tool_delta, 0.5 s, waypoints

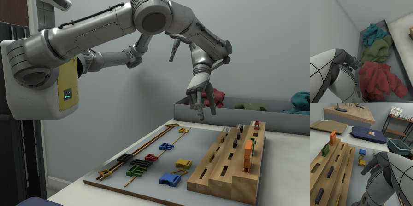R 178 202 838, 27 94 -22, -64 1 -77, 49, tips 11 6 134, 17 96 136, 7 47 80, -11 43 71. L 142 35 1309, 0 100 0, -100 0 3, 104, tips 9 10 133, 25 -112 135, 6 -113 135, -11 -113 131. Base. Camera 329, 0 19 98, 100 0 0

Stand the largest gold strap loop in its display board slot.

R379442475495442527499t500500500i500500500m500500500r500500500 L500500500 B500500500
